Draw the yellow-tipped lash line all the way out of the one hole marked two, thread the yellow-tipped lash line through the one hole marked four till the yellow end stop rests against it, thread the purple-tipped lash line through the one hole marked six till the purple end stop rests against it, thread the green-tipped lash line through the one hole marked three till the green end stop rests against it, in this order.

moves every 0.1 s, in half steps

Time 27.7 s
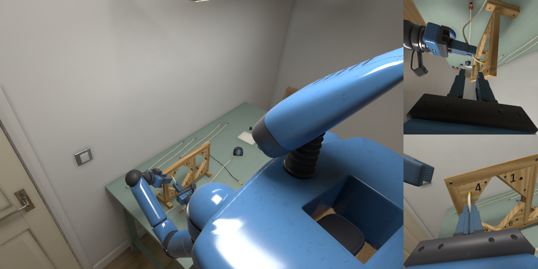C537 R474755472437507577578505563005e586740403 L466733461552562559425500566031e484730373

R511502512498500497500 L464498495516524538500
R507502510492498489500 L459498498516528545500
R504500505482496483500 L457498502515532546500
R501498502476492478500 L460502513512536543500
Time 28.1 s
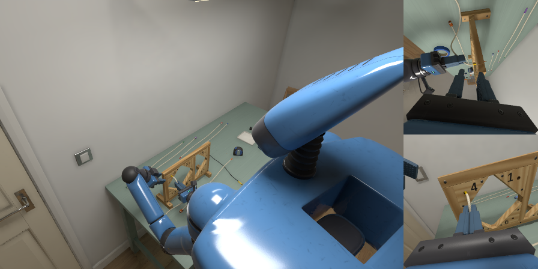C537 R475755474437514576577503563005e588740403 L458733461544569557442473577030e481727375

R500498500474490475500 L462504526509540543500
R499498498474490475500 L465508541505544541500
R500498500474490475500 L469512553500546537500
R499498498472488476500 L474516559498548534500
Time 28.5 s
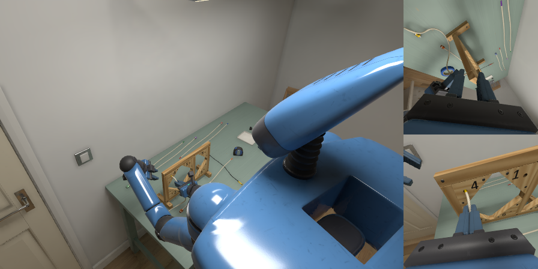C537 R475755474437539567574502568005e586739405 L450734468538579549480456587030e475718386

R500496497472488476500 L482516563495550531500
R500496497476488478500 L495516556492552526500
R498498501481490484500 L509516548489552523500
R494496505488496491500 L527516537489554518500
